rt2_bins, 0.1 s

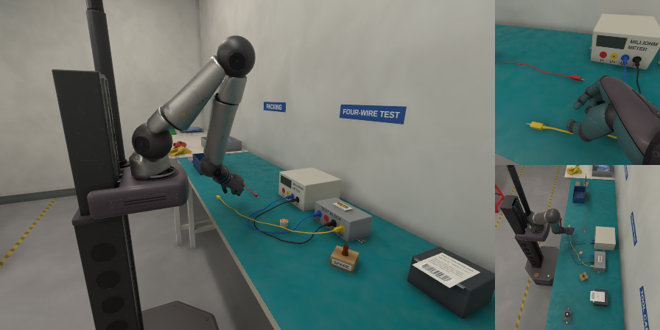R 346 120 68, -1 60 -80, 100 1 0, 9, tips 15 30 124, 15 64 125, 6 44 74, -10 40 66, -22 39 59. Base. Camera 46 -779 444, 38 89 -27, 92 -39 1

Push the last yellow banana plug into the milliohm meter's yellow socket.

0 126 133 124 128 128 128 231 128 128 128 128 128 128 128 128 128 128 128 128 128 128 128 128 128 128
